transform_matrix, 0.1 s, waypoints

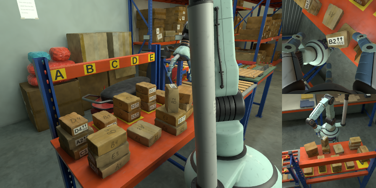R 260 -136 317, -5 52 -86, 9 -85 -52, 132, tips 0 -74 147, 64 37 146, -64 37 147. Base. Camera -238 573 545, 68 -63 -37, -68 -73 -2
matrix: 0.994 0.091 -0.053 0.260 0.106 -0.851 0.515 -0.136 0.002 -0.518 -0.856 0.317; gripper: 0.132; thumb: 0.000 -0.074 0.147; index: 0.064 0.037 0.146; middle: -0.064 0.037 0.147
base: 0.000 0.000 0.000

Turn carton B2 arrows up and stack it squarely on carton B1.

matrix: 0.773 0.591 -0.231 0.272 0.635 -0.719 0.283 -0.122 0.001 -0.365 -0.931 0.317; middle: -0.064 0.037 0.146
